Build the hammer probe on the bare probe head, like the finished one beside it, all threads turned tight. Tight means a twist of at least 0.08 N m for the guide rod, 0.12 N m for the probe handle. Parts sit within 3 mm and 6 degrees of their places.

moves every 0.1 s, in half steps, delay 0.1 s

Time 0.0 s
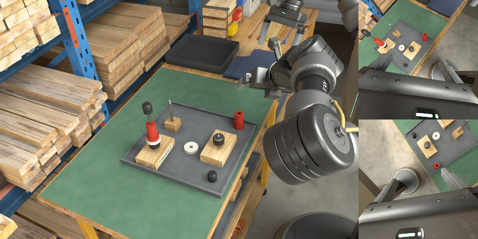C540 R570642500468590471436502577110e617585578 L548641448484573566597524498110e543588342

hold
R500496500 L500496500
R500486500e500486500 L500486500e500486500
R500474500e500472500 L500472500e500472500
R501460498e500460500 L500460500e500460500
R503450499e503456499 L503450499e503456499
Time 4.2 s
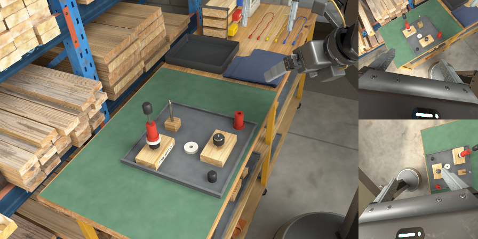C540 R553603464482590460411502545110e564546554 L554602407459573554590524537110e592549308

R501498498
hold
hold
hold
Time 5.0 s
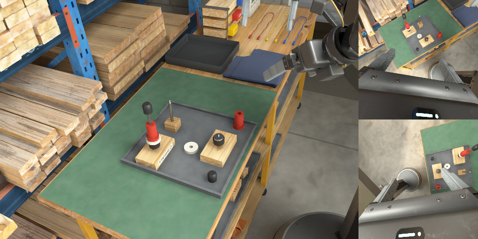C540 R552603464482590460411502545110e565546555 L554602407459573554590524537110e591550308

R438520501490548482500e487514502
R401536511485574474500e482522503
R369558532482596468500e479530503
R345582559482616465500e475540506
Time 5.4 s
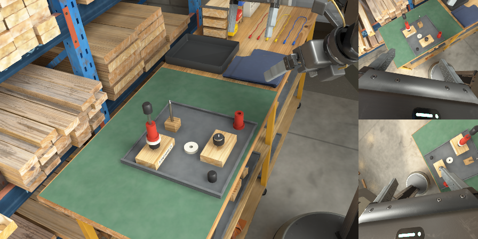C540 R538608465480590460436519574110e562549554 L554602407459573554590524537110e591550308

R335606591485628467500e474544507
R340624624492634471500e474548507
R360632653498630480500e477546507
R385630669503620488500e482544510
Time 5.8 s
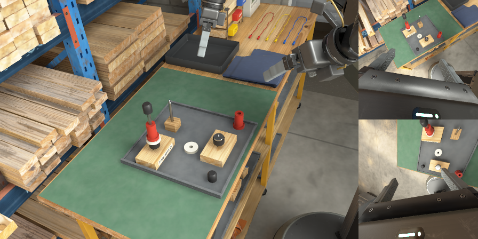C540 R506630485471592475521532592110e557558556 L554602407459573554590524537110e592550308

R416612665508604495500e486536508
R445588645510582499500e490530505
R471556600508554503500e493520503
R486526553505528503500
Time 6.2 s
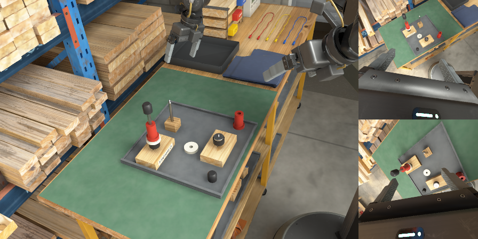C540 R490651515467594500574526561110e554566557 L553602407459573554590524537110e592550308

R497508517
R499500502502502501500
R501500498
hold
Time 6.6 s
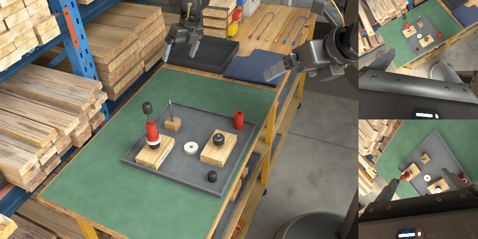C540 R489653519466594504579526556110e553567558 L554602407459573554590524537110e592550308

R500502500500500500460
R494510501499500497460e490514496
R490524501500500493460e481528493
R477552502501500484460e465540476
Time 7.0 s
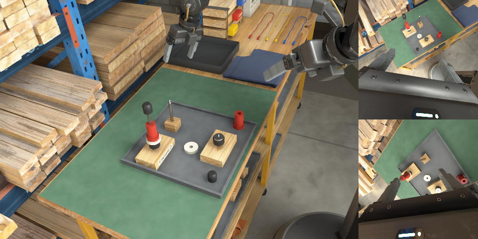C540 R489654519467594504579525556091e553568557 L554602407459573554590524537110e592550308

R467576503502500478460
R457596504501500472471
R455600505501500472500
R462592505501500475500e446580424
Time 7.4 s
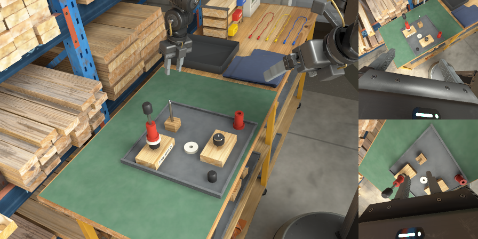C540 R482670520483599504582511556040e544578549 L554602407459573554590524537110e591549308

R472580504499500478500e457574429
R485582502496500483500
R490586501493502489500
R497580501494502494500
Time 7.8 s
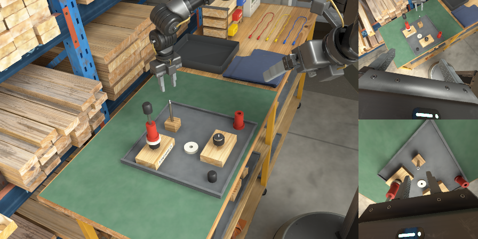C540 R477688520498600503583500556040e534593534 L554602407459573554590524537110e591550308

R500566500497500498500
R500562500497500501500
R501564498
R500562500
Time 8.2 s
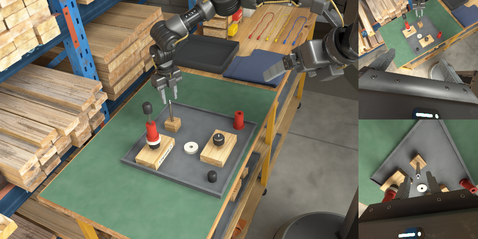C540 R476702520500600500583500555040e533605529 L554602407459573554590524537110e591550308

R500558500
R500544500
R498528499
R499512502
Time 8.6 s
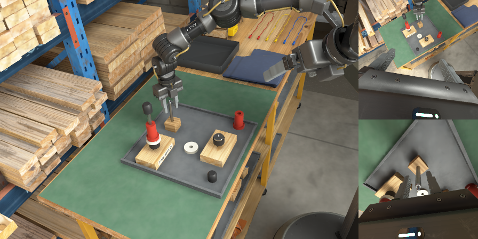C540 R477713520500600500583500555040e533614525 L553602407459573554590524537110e591550308

hold
hold
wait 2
R500500500500500500460
hold
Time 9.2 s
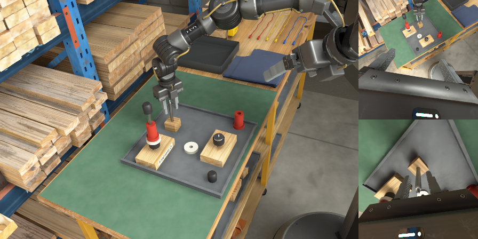C540 R476714520500600500583500555040e533615525 L554602407459573554590524537110e591550308

hold
hold
hold
hold
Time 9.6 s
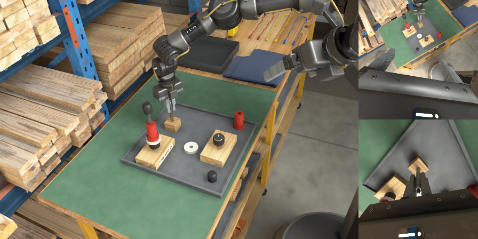C540 R476714520500600500583500555013e533615525 L554602407459573554590524537110e591550308

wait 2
R500492500
R500484500
R500470500
R500458500
R502448501
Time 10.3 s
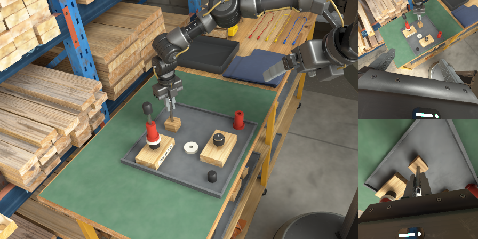C540 R476711520500600500583500555013e532613526 L553602407459573554590524537110e591550308

R501444498500498500500
R501446498500490500500
R501446498500482500500
R504448498501474498500
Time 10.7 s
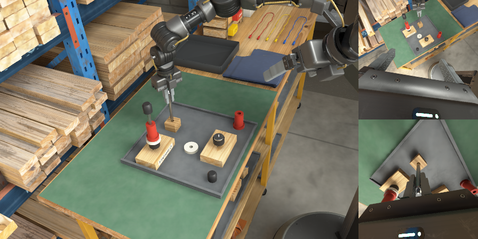C540 R476701520500600500582500557013e533605530 L554602407459573554590524537110e591550308

R510452492501468498500
R522466483500466500500
R532480475500468500500
R540488466498466499500
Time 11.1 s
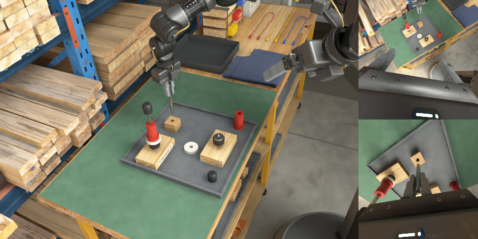C540 R478692518500600500568500573013e534597533 L553602407459573554590524537110e591550308

R546490460498462499500
R551492456500460500500
R551492456500460500500
R551492456500460500500
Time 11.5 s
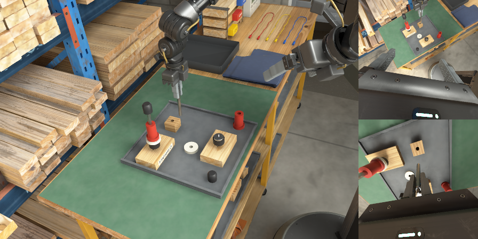C540 R487690511500600500547500588013e536592537 L554602407459573554590524537110e591550308

R551492456498460499500
R551492456498458499500
R551492456500458500500
R551492456500460500500
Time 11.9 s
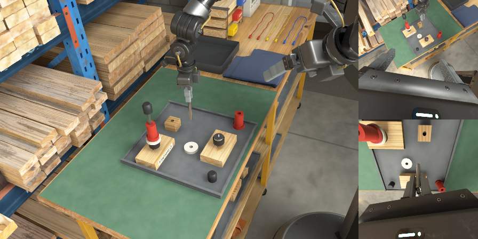C540 R498688502500600500520500598013e537588539 L554602407459573554590524537110e591550308

R549492455500460500500
R551492456501460498500
R551492456501460498500
R551492456499460497500
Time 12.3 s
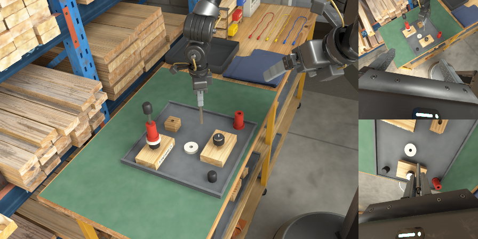C540 R508687493499600500492500600013e536586537 L554602407459573554590524537110e591550308

R550492458498460499500
R545494462500464500500
R537496467500470500500
R525506478500478500500
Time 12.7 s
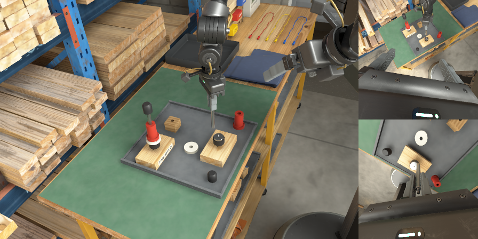C540 R518686485500600500465500594013e535584534 L554602407459573554590524537110e591550308

R516518486500488500500
R508524495
R501520498500498500500
R499512502
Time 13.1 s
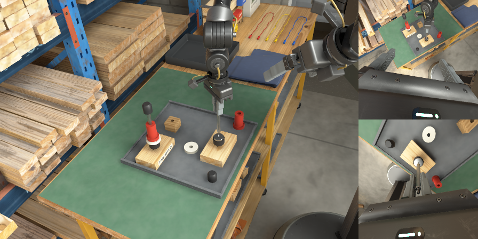C540 R521689482500600500456500590013e534586531 L554602407459573554590524537110e591550308

hold
hold
hold
hold
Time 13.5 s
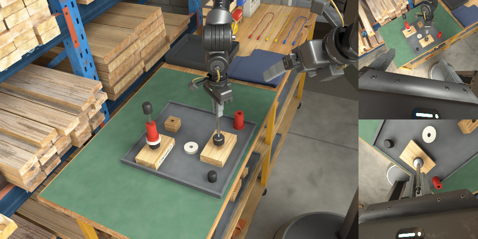C540 R521690482500600500455500589013e534587531 L554602407459573554590524537110e591550308

R500502500
R500506500
R500508500
R500510500
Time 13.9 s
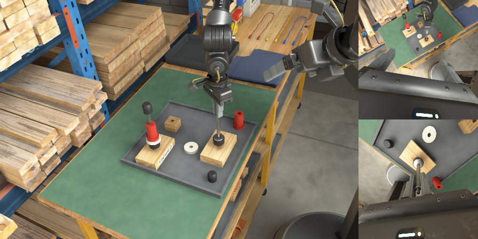C540 R521691482500600500455500589013e534587531 L554602407459573554590524537110e591550308

R501510498
R501510498
R500506500
R500504500
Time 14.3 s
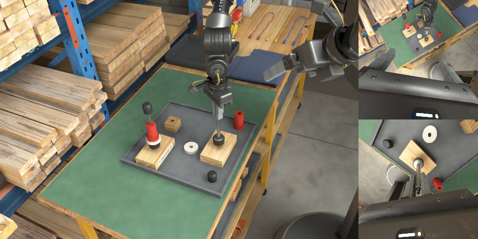C540 R521693482500600500455500589013e534589530 L554602407459573554590524537110e591550308

hold
hold
hold
R500502500500542500500
R500502500500584500500
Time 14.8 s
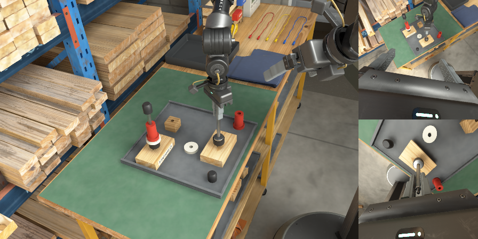C540 R521693482500600500455500589013e534589531 L554602407459573554590524537110e591550308

R500502500500608500500e501514510
R500502500500610500500
R500502500500610500500
R500502500498610499500e502516508
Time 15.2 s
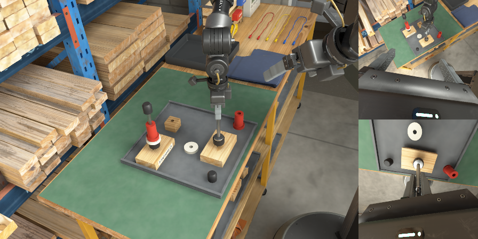C540 R521693482500600500518500598013e534592532 L554602407459573554590524537110e591550308

R500502500498610499500
R501502498500610500500
R501502498498612499500
R500502500498610499500e503518507
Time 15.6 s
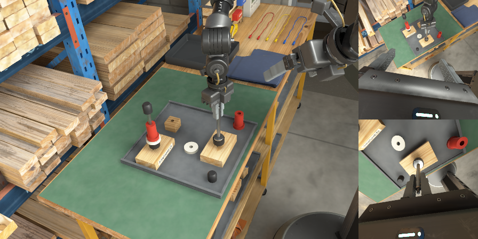C540 R521693482500600501581500559013e534595534 L554602407459573554590524537110e592550308

R501502498498610499500
R499502497500610500500
R499502497500610500500e501516506 Le498500499
R499502497497610501500
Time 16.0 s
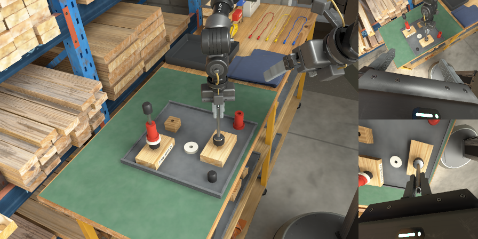C540 R522693482500600501599500487013e534598535 L554602407459573554590524537110e592550308

R499502497499608502500e500508504
R499502497499610502500e499494497 Le501500498
R499502497499610502500
R499502497500602500500e500502500
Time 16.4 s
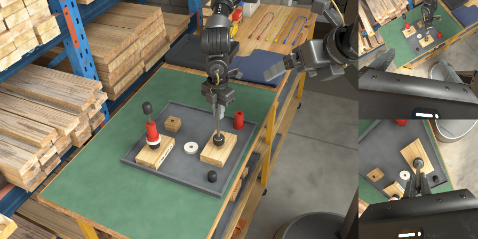C540 R522694482500600500563500422013e534600535 L554602407459573554590524537110e591550308

R498502499500566500500
R498502499499528502500
hold
hold
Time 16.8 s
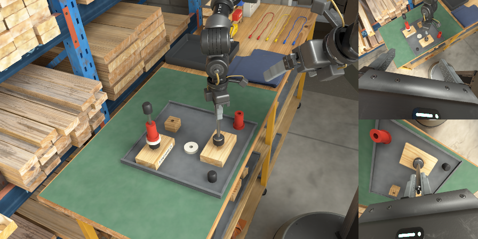C540 R522694482500600500519500402013e535600535 L554602407459573554590524537110e592550308

R500500500500500500500
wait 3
R500498500
hold
hold
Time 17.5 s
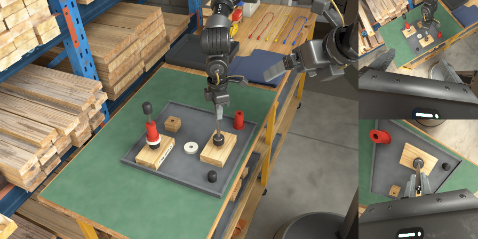C540 R522694482500600500519500402013e535600536 L554602407459573554590524537110e592550308

hold
R500498500500500500510
R500500500
hold
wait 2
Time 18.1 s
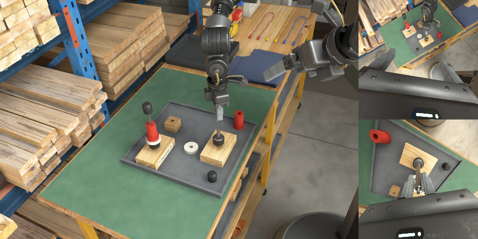C540 R522693482500600500519500402023e535600536 L554602407459573554590524537110e592550308

R500500500500472500500
R500502500500428500500
R498502499500394500500
R499502497500384500500e497484493
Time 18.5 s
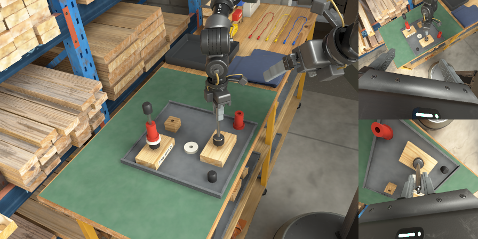C540 R522694482500600500539500408023e534600535 L554602407459573554590524537110e592550308

R501500498499384502500
R502500501500382500500
R500498500500384500500e498478492
R498498499500384500500
